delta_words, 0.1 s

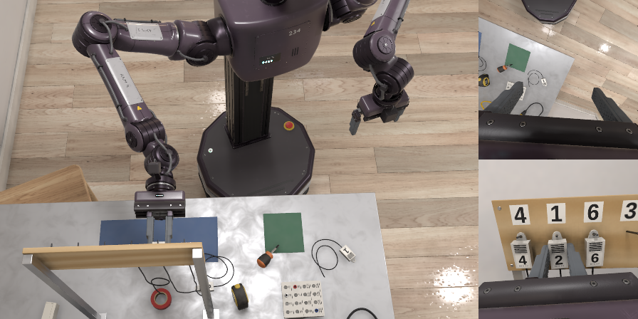R -172 1157 376, 4 -5 -100, -100 -5 -4, 26. L 350 1239 729, 0 100 0, 94 0 34, 110. Base. Camera 1713, 0 89 45, 100 0 0

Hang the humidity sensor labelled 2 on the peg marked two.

R left 1 up 2 away 12 tipaway 0 close 26 L right 0 tipaway 0 B500500500
